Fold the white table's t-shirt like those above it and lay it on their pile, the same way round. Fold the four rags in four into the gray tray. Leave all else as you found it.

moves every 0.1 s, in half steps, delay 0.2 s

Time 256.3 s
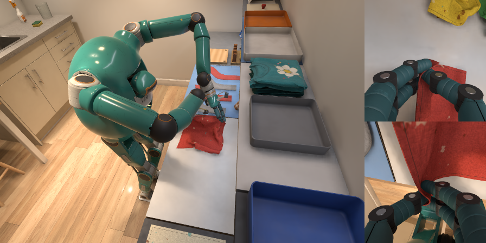C545 R492693449478590538480534408000t500498644i512503646m488503647e475619361 L537693441538584462482466408000t500502644i512500646m488499646e508597521

R503500512 L503500512498500500500
R505502520498500500500e513494525 L505502522
R506502528 L504504528498500500500
R508502537496500500500 L506502534496500500500e494496530
R508504539 L508504539496502502500e492496534
R508502539496500500500 L510502541e492498538
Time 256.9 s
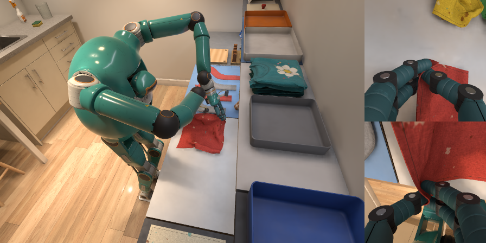C545 R493693453478590537480534408000t500498644i512503646m488503647e477618365 L538694445538584461482465408000t500502644i512500646m488499646e508597525

R508502541 L510504541496500502500e492502538
R508504541498500502500 L508506541e492502536
R510502539496500502500 L508502539496500500500e490498533
R508502537 L506502534e490500531
R506502532498500500500 L506502530498500502500e491500525
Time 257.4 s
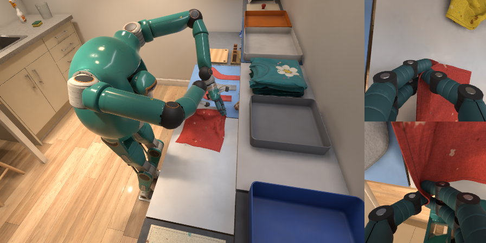C545 R495694464477591535480530407000t500498645i512503646m488503647e481619377 L540695456537583458482462409000t500502644i512500646m488499646e506597535

R505502524498500500500 L505504524498500502500e493500520
R505500516 L505502518e495498514
R502502508 Le498500506
hold
hold
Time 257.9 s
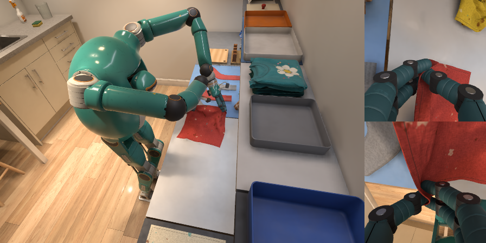C545 R496695471477592532480528406000t500498645i512503646m488503647e483620386 L542695463537582456482460410000t500502644i512500646m488499646e504597541

hold
hold
hold
R498498494 L498496494
R497496490502500500500 L497494488502500500500
R497492482506502498500 L495492480504502498500
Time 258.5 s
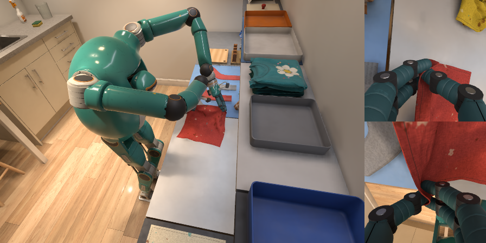C545 R496695472477592532480528406000t500498645i512503646m488503647e482620386 L542695463537582456482460410000t500502644i512500646m488499646e504597541

R493492478508504498500 L494492474506504498500
R492492471508504498500 L490490467508504498500
R490492469508504498500 L488490463508504498500e511480455
R490494469508504498500 L488494463510504499500
R490496469508504498500 L488496463510504499500
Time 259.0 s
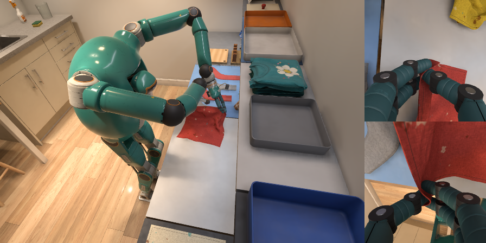C545 R495693467479590537479533408000t500498644i512503646m488503647e481619378 L540693458537583459479465409000t500502644i512500646m488499646e505594536

R490498469510504499500 L488498463510504499500
R488502469510504497500 L488500463510504497500
R488506467510502497500 L486502461510504497500
R488506467510502499500 L486506463508504498500
R488508469508504498500m500474485 L486508463508504498500e503498446
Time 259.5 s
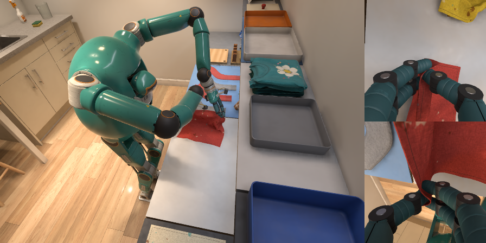C545 R492692459483587546476541412000t500498644i512503646m488503647e476620364 L537692448538586466475473407000t500502644i512500646m488499646e508591523

R488512471508504496500 L486510463510504497500
R488514469510504497500 L486512465510504497500
R488514469510504499500 L486512465510506497500
R488514471510504497500 L488514465510504497500
R490518473508502496500 L488516467510504497500
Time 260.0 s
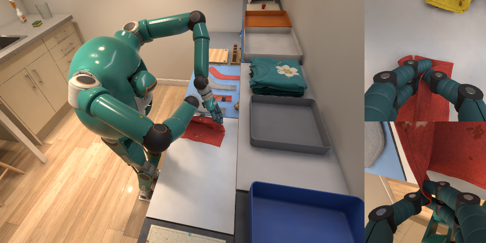C545 R489695450486583554474549417000t500498644i512503646m488503647e469623353 L533695438539588472472482406000t500502644i512500646m488499646e508592509

R490522473508502498500 L488520469508504496500
R489524475508504498500 L488522469508504496500
R489526475508504496500 L488526471508504498500e491516449
R489526475508502496500 L490526471508502498500
R491530477508502496500 L491528475508502496500
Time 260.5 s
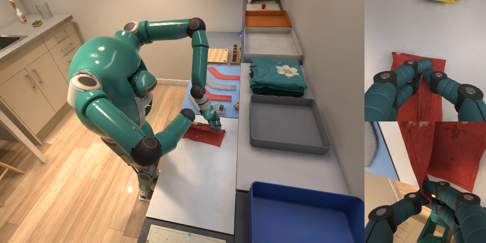C545 R486700443490579561473557422000t500498644i512503646m488503647e461628344 L530700429541589478468491406000t500502644i512500646m488499646e507596496

R491532479508502498500 L491532479508502496500
R493530482506500498500 L493530482506502498500
R495526486504500498500 L495524484504500498500
R497520490504500498500 L495520490504500498500
R496516494 L496516494
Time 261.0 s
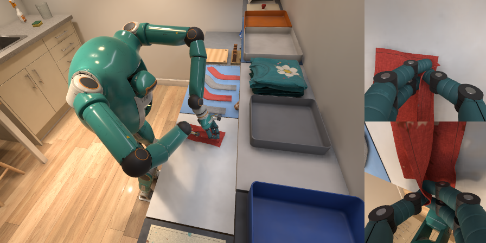C545 R484707438493574567473563427000t500498644i512503646m488503647e453634339 L528707423542589483466498406000t500502644i512500646m488499646e505602485

R500508496
hold
R500500500 L498500500
hold
Rt500526482i500480487m500475485 Lt500475483m500521487
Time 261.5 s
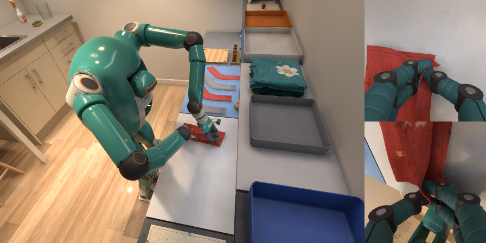C545 R483711436494573568474564428000t500498644i512503646m488503647e451636338 L527710421543589485466500406000t500502644i512500646m488499646e504605483

R500498502t500515489i500489492m500486491 L500500500t500485490i500512492m500511492
R500496502t500493498i500508498m500507497 L502500502t500506499i500492499m500492499
R500496502t500476501i500522500m500520499 L502498504t500520502i500479501m500485500
R502496500t500476503i500521502m500524501 Lt500524503i500479501m500481501
R502496502t500477503i500520502m500520501 L502498502t500522502i500478500m500480501
R500496502t500491501i500509501m500509501 L502498502t500509501i500490500m500489501
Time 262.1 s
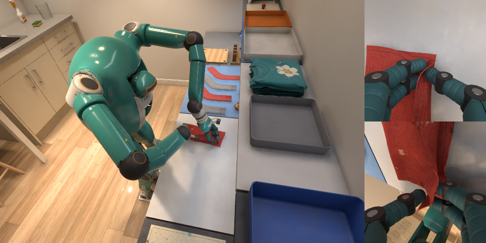C545 R483710436493573568474564428011t500486644i512514645m488514646e451636338 L527710422543589485466500406007t500513644i512489646m488490646e504605483

R500496502i500504500m500502500 L502498504t500501500i500496500
hold
R500498500t500501500
R500498500
hold
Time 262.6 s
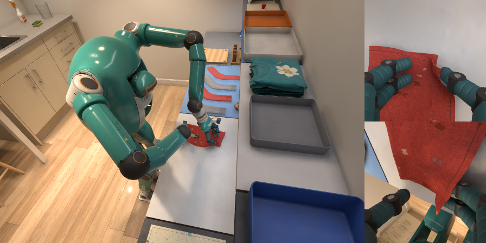C545 R483709437493573568474564428038t500472646i512527647m488527647e452635338 L527710422543589485466500406033t500525646i512476646m488476647e504604484

hold
R498496494i500499500 L500494498
R497492488 L498486494
R493484480 L497476490
R492480473500502500500 L497470490
R494474474496506500500 L498468494
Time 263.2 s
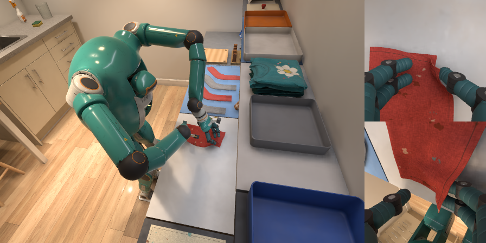C545 R483708436494573568474564428037t500472646i512527647m488527647e451634337 L527709422543589485466500406033t500525646i512476646m488476647e504603483

R495472478492512500500e493458480 L500466498
R499468478488518499500e499450482 L502466504
R503468478486522499500e499452486 L504468508
R507468482484524499500 L505472512
R509468484484526499500 L507470512
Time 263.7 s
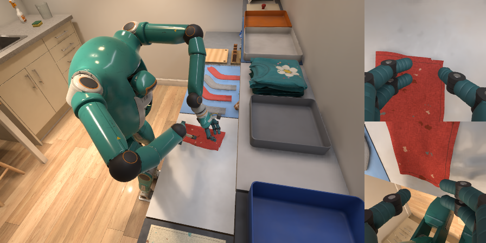C545 R482700428501578563466560427037t500472646i512526647m488527647e448623331 L527699421543589485466500406032t500525646i512476646m488476647e504595485

R511472487484526499500 L507474516e499472512
R513472489484526499500 L507474518
R514478493484526503500 L507474520
R514484497484524505500 L505480520
R516484501484522507500 L507478522502502500500
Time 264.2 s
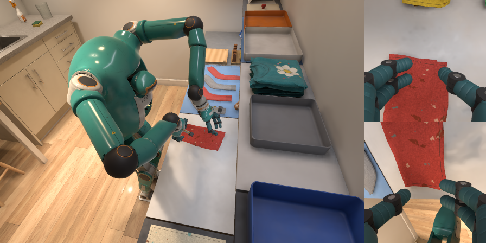C545 R485693424514585550452550428037t500472646i512526647m488527647e448617330 L529692424543589485466500406032t500525646i512476646m488476647e504589488

R514484503483522511500 L505478524
R514486503483522513500 L504480528500500502500
R516486505483522513500 L504480530500500502500
R518488507483522513500 L506480532
R518490509483522513500 L506482534502502502500
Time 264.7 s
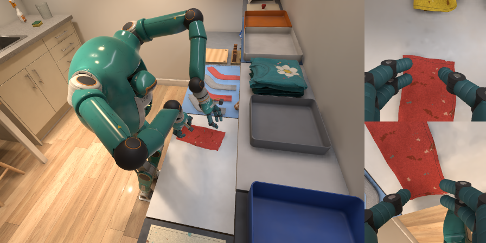C545 R489689424515593533434535434037t500472646i512526647m488527647e456615336 L530686431542589485465500406032t500525646i512476646m488476647e505584495

R518490509483522511500e542484542 L506484540
R517490511483522511500e540482544 L506484542
R519492513483522513500 L503484544500502502500
R521494515485520513500 L503486544
R519496517485520511500 L506490542e496482534
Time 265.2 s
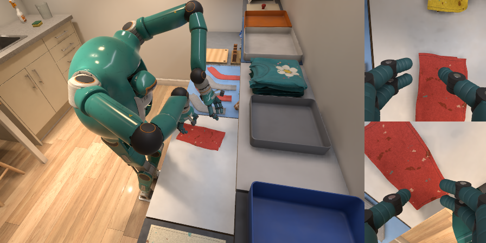C545 R493687425510598515418516445037t500472646i512526647m488527647e466612346 L531682441541590485465501407032t500525646i512476646m488476647e505578505

R517498517487518509500 L504490538
R513498513490512505500 L502492530
R510498509494508504500 L503494520
R506500504 L501498510
L500500504502500502500
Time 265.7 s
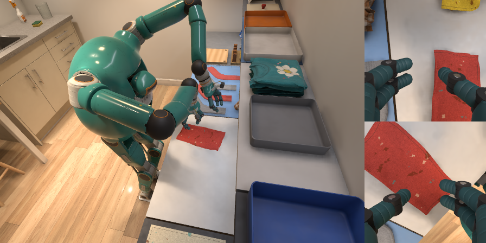C545 R498686429501600502409502459037t500472646i512526647m488527647e475611358 L532678452540590485464500407032t500525646i512476646m488476647e504574515

R500500500500500500500
hold
hold
R502502502500504500500
R506506504500510500500
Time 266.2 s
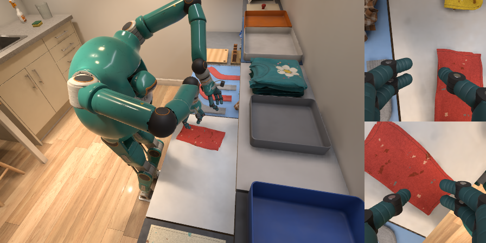C545 R499686430500600500408500461037t500472646i512526647m488527647e475611359 L532678453539591485464501407032t500525646i512476646m488476647e503574516

R510510507500516500500
R512512509500520500500
R515518511500526500500
R515522513500528500500
R515524511500528500500
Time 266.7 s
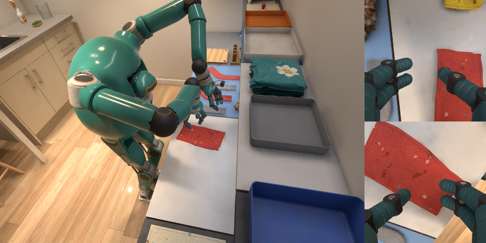C545 R501688431500600500404500473037t500472646i512526647m488527647e476612361 L532678453539591485464501407032t500525646i512476646m488476647e503574516

R514526509500530500500
R511528511500530500500
R512530509500530498500
R512532509500528498500
R510532507500528500500
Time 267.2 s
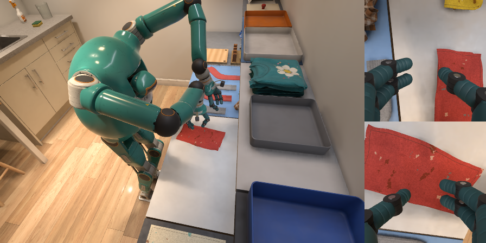C545 R505695434500600500400500501037t500472646i512526647m488527647e478618366 L532678453539591485464501407032t500525646i512476646m488476647e503574516

R508532506500528500500
R508536506500528500500
R506540506500522500500
R506540504500514500500
R506540502500512500500
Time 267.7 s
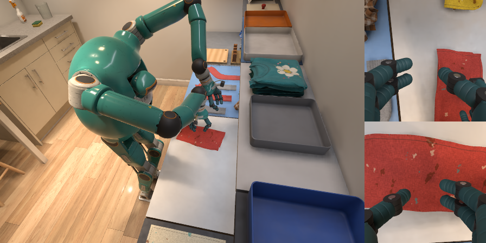C545 R507704436500600500404500526037t500472646i512526647m488527647e478624370 L532678453539591485464501407032t500525646i512476646m488476647e503574516

R504538502500510498500
R502530502500508498500
R500520502
R502510500500502500500
hold
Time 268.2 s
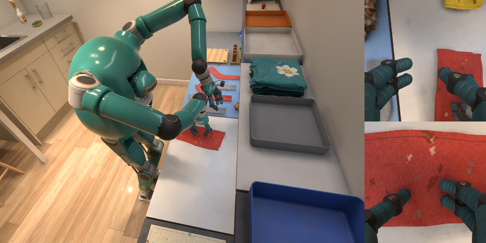C545 R508714437500600500407500535037t500472646i512526647m488527647e477630373 L532678453539591485464501407032t500525646i512476646m488476647e503574516

R500500500
hold
hold
hold
R500502500
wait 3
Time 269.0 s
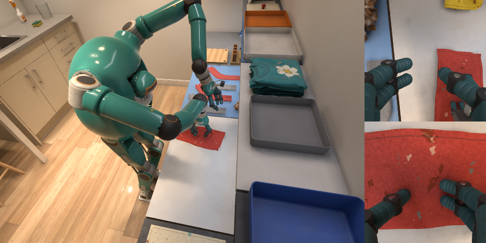C545 R508714437500600500407500536037t500472646i512526647m488527647e477631373 L532678453539591485464501407032t500525646i512476646m488476647e503574516

Rt500505500i500495500m500495500
hold
Rt500505500i500495500m500495500
Rt500505500i500495500m500495500
Rt500505500i500495500m500495500
Rt500505500i500495500m500495500
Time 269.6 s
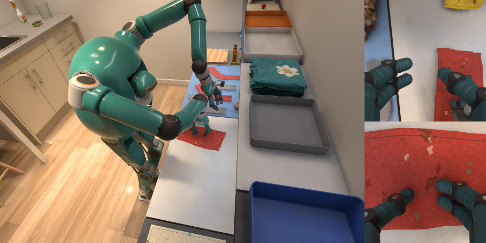C545 R508715437500600500407500536025t500478646i512521647m488522647e477631373 L532678453539591485464501407032t500525646i512476646m488476647e503574516

Rt500505500i500495500m500495500
Rt500505500i500495500m500495500
Rt500505500i500495500m500495500
Rt500505500i500495500m500495500
Rt500505500i500495500m500495500
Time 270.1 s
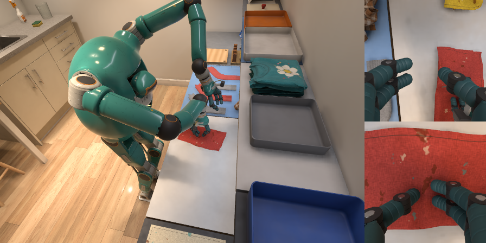C545 R508715437500600500407500536012t500485646i512514647m488515647e477631373 L532678453539591485464501407032t500525646i512476646m488476647e503574516

Rt500505500i500495500m500495500
Rt500505500i500495500m500494500
Rt500505500i500494500m500494500
Rt500506500i500494500m500494500
Rt500506499i500494499m500493499
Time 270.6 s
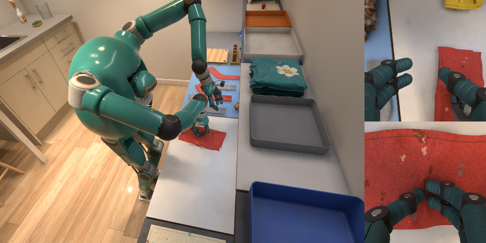C545 R508715437500600500407500536000t500493646i512507647m488508647e477631373 L532678453539591485464501407032t500525646i512476646m488476647e503574516

Rt500503499i500497499m500497499
Rt500514493i500488495m500488495
Rt500525485i500480489m500480489
Rt500532478i500475485m500474485
Rt500530479m500476486
Rt500529480
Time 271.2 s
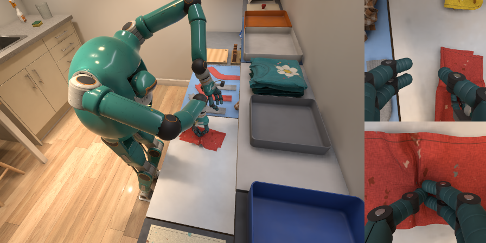C545 R508714437500600500407500536000t500496646i512503647m488504647e477631373 L532678453539591485464501407032t500525646i512476646m488476647e503574516

Ri500477487
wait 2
R500502500t500524484i500481489m500481489
Rt500506494i500498496m500498496
Rt500483500i500518500m500518500
Rt500475501i500522501m500522501
Rt500472501i500526501m500525501
Rt500485501i500514501m500514501
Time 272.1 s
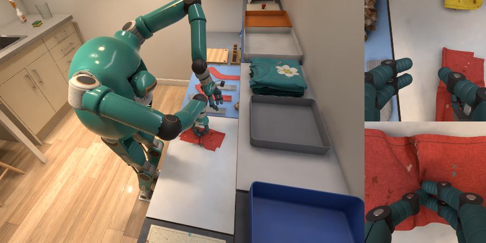C545 R508715437500600500407500536003t500490644i512510645m488510645e477631373 L532678453539591485464501407032t500525646i512476646m488476647e503574516

Rt500494500i500508500m500509500
Rt500500501i500504500m500505500
hold
R502502500i500501500m500502500
R504504500t500505499i500496500m500496500
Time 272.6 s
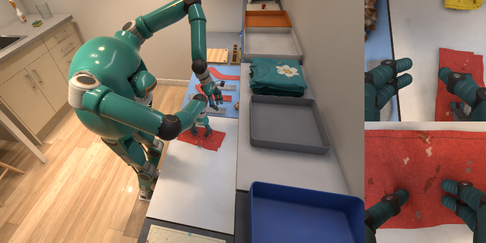C545 R508715437500600500407500536041t500471646i512529646m488530646e477631373 L532678453539591485464501407032t500525646i512476646m488476647e503574516

R504506500t500509497i500492499m500492499
R502506498t500510497i500491499m500491499
R502508498t500505499
Rm500497500
Rt500499501i500499501m500499501
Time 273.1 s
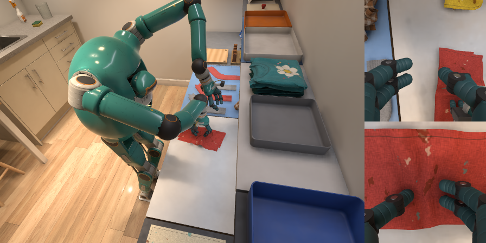C545 R509715437500600500407500536028t500479644i512524646m488524645e477632374 L532678453539591485464501407032t500525646i512476646m488476647e503574516

Rt500498501
hold
Rt500505499i500496500m500496500
Rt500515495i500488497m500488497
Rt500525489i500480493m500480493
Rt500524488i500480492m500480492
Rt500517492i500485494m500485494
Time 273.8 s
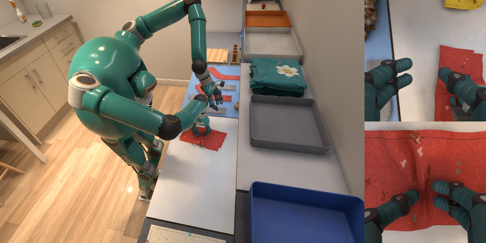C545 R509716437500600500407500536001t500492640i512510643m488511643e477632374 L532678453539591485464501407032t500525646i512476646m488476647e504574516

Ri500487496m500487496 L500500500
Ri500487495
Rt500514492i500486494m500486494
Rt500516492i500485494m500486494
R500500500t500512494i500489495m500489495
Rt500493502i500506501m500506501
R500498500t500468506i500529504m500528504
Rt500462506i500537503m500537503
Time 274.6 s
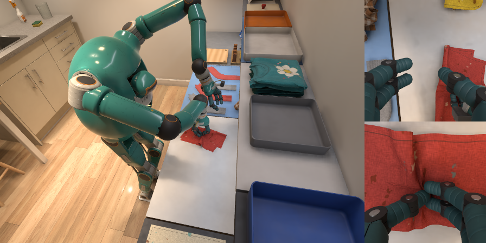C545 R509716437500600500407500536000t500497640i512507644m488507643e477632374 L532678453539591485464501407032t500525646i512476646m488476647e503574516

Rt500465503i500537502m500537502
R498502498t500479500i500530499m500530499
Rt500482499i500524498m500523498
Rt500485499i500517498m500516498
R500500500t500490499i500508498
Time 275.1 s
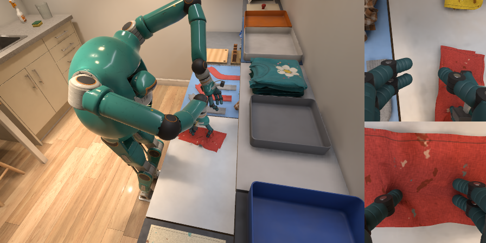C545 R509715437500600500407500536071t500459646i512547646m488547646e477632374 L532678453539591485464501407032t500525646i512476646m488476647e503574516

Rt500507500i500495501m500495501
Rt500524499i500480502m500480502
Rt500536495i500470500m500470500
Rt500531493i500472498m500472498
Rt500525491i500474495m500473495
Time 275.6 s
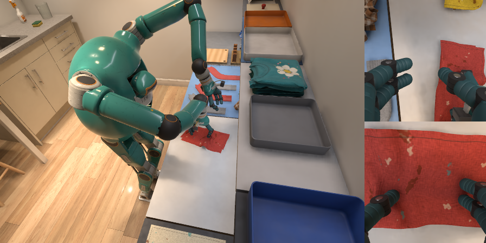C545 R509715437500600500407500536065t500464645i512547646m488547646e477632373 L532678453539591485464501407032t500525646i512476646m488476647e503574516

R500500500t500514497i500482497m500482497
R500498500t500504502i500492500m500491500
R500496500t500496505i500500502m500500502
R500494500t500495505
R500492500i500502502m500502502
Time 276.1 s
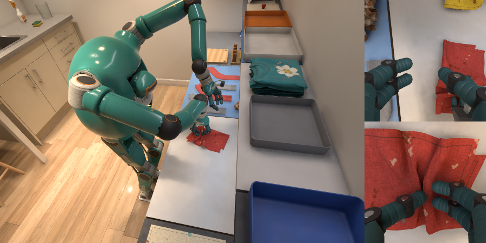C545 R509715437500600500407500536007t500492639i512517643m488516643e477631373 L533678453539591485464501407032t500525646i512476646m488476647e503574516

R500492500t500497502m500502501
R500494500t500498502i500501501m500501501
R500494500
R500494500t500498501m500501501
R500494500
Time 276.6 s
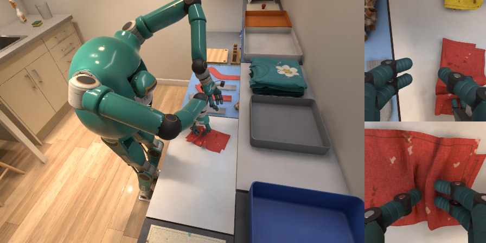C545 R509713437500600500407500536015t500487644i512519646m488519646e477630373 L533678453539591485464501407032t500525646i512476646m488476647e503574516

R500496500
Rt500489501i500505501m500505500
Rt500481501i500514501m500513500
Rt500474500i500521500m500521500
Rt500478500i500521500m500521500
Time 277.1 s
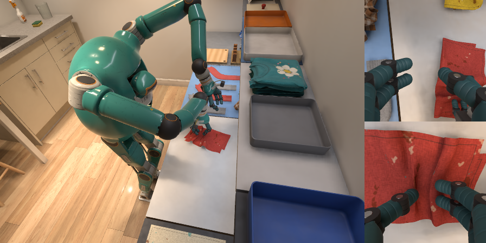C545 R509712437500600500407500536031t500476646i512524647m488524647e477630373 L532678453539591485464501407032t500525646i512476646m488476647e503574516

Rm500514500
hold
hold
R498496502500500498500
R496492504498500494500
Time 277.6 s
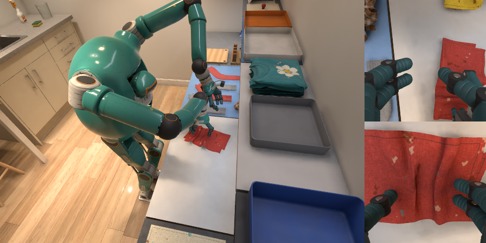C545 R509712437500600500407500536072t500455646i512544647m488544647e477630373 L532678453539591485464501407032t500525646i512476646m488476647e503574516

R496488504497500490500
R494484504495500486500e506480502
R490486505493502484500
R490490505491502479500
R490498505491502481500
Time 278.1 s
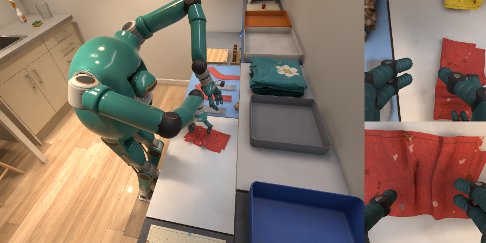C545 R508709438509600497407510536073t500454646i512545647m488545647e478627372 L533678453539591485464501407032t500525646i512476646m488476647e503574516

R494498506493500482500
R494506504495500486500
R494516502496500492500
R496520500498500496500
R498516500
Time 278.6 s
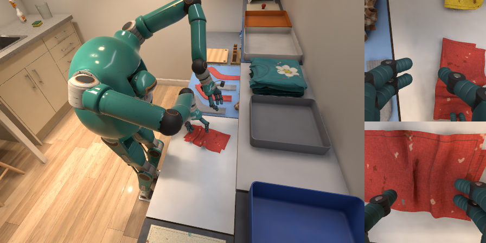C545 R506709439524596490410526536073t500454646i512545647m488545647e479626374 L532678453539591485464501407032t500525646i512476646m488476647e503574516

R500510500
hold
hold
R496500502
R494500502
R490500505
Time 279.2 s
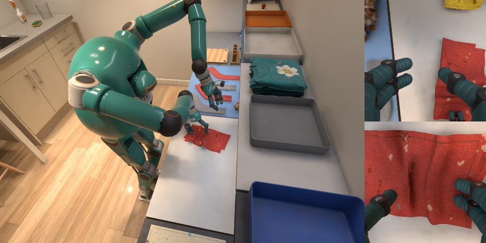C545 R505712439526596490411527536073t500454646i512545647m488545647e478629375 L532678453539591485464501407032t500525646i512476646m488476647e503574516

R486500505
R482500507
R480500507
R479502509
R479502509
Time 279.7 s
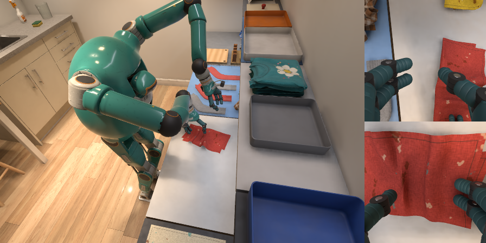C545 R502712440526596490411528536073t500454646i512545647m488545647e478629376 L532678453539591485464501407032t500525646i512476646m488476647e503574516

R480500507
R480500507
R480500507
R484502507
R488502505
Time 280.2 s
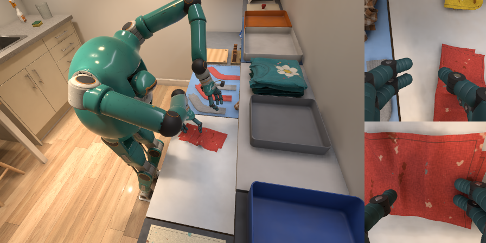C545 R497712442526596490411528536073t500454646i512545647m488545647e478631377 L532678453539591485464501407032t500525646i512476646m488476647e503574516

R490500503
hold
hold
hold
R502494500m500501500
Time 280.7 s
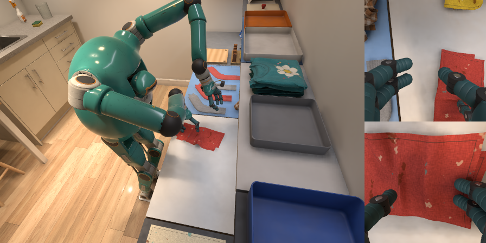C545 R494712443526596490411527536073t500454646i512545647m488544647e478631377 L532678453539591485464501407032t500525646i512476646m488476647e503574516

R502486500
R502478500500500502500e506480498
R504474498502500504500
R510474497504500508500
R516480493507500516500
